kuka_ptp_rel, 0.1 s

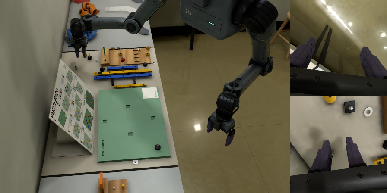R joints 14 27 56 56 -32 -85 -75, 332 -704 72, 0 0 -100, -72 69 0, 33. L joints -31 -3 9 130 14 -99 -23, 243 308 129, 0 0 -100, 0 100 0, 94. Torso joints 536. Base. Camera 1096 804 1220, -48 -56 -67, -76 65 0

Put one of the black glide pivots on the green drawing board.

; hold
